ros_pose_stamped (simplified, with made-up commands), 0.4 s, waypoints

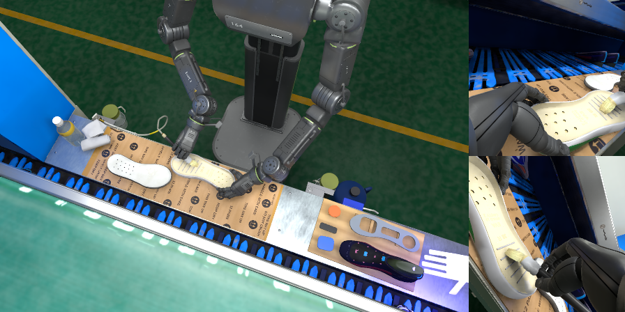R 415 -172 63, 32 -38 -87, 95 14 29, 10, tips 13 29 105, 17 52 105, 4 50 105, -10 46 101, -23 47 92. L 449 4 26, -13 -75 -65, -98 18 -1, 70, tips 14 2 105, 18 -79 106, 4 -81 106, -10 -80 102, -23 -79 90. Base. Camera 781 188 1252, -33 -14 -93, -34 94 -2
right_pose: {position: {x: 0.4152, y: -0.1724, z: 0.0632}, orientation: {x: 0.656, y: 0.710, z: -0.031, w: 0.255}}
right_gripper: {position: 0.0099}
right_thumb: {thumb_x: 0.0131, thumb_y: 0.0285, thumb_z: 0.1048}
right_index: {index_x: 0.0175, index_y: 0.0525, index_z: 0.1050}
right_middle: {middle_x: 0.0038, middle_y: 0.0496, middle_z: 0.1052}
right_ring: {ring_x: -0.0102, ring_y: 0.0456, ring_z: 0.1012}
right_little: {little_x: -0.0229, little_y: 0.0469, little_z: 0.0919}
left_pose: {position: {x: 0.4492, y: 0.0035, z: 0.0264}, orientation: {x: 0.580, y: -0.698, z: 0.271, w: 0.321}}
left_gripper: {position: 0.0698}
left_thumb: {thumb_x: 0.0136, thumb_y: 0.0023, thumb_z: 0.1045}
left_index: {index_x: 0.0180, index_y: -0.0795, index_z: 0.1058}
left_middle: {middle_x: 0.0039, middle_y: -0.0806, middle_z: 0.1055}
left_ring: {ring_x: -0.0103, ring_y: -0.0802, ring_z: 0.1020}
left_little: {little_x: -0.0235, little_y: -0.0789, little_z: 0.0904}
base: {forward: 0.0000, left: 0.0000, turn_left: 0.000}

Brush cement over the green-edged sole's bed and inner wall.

right_pose: {position: {x: 0.4155, y: -0.1516, z: 0.0662}, orientation: {x: 0.660, y: 0.709, z: -0.017, w: 0.249}}
right_gripper: {position: 0.0000}
right_thumb: {thumb_x: 0.0090, thumb_y: 0.0484, thumb_z: 0.0969}
right_index: {index_x: 0.0174, index_y: 0.0391, index_z: 0.1002}
right_middle: {middle_x: 0.0031, middle_y: 0.0469, middle_z: 0.1037}
right_ring: {ring_x: -0.0097, ring_y: 0.0417, ring_z: 0.0992}
right_little: {little_x: -0.0229, little_y: 0.0468, little_z: 0.0918}
left_pose: {position: {x: 0.4492, y: 0.0032, z: 0.0254}, orientation: {x: 0.579, y: -0.698, z: 0.270, w: 0.324}}
left_gripper: {position: 0.0552}
left_thumb: {thumb_x: 0.0133, thumb_y: -0.0130, thumb_z: 0.1055}
left_index: {index_x: 0.0179, index_y: -0.0708, index_z: 0.1067}
left_middle: {middle_x: 0.0040, middle_y: -0.0766, middle_z: 0.1055}
left_ring: {ring_x: -0.0096, ring_y: -0.0774, ring_z: 0.1020}
left_little: {little_x: -0.0274, little_y: -0.0791, little_z: 0.0907}
